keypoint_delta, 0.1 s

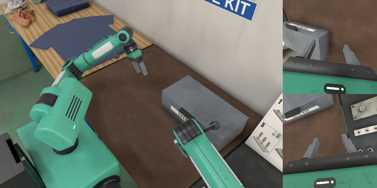R 183 784 488, 25 90 35, 53 17 -83, 62. L -15 808 955, 38 87 -32, -43 47 77, 77. Base. Camera 1012, -1 71 70, 100 2 0

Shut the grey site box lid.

R500500500 L499500500500501500501500501 B500500500
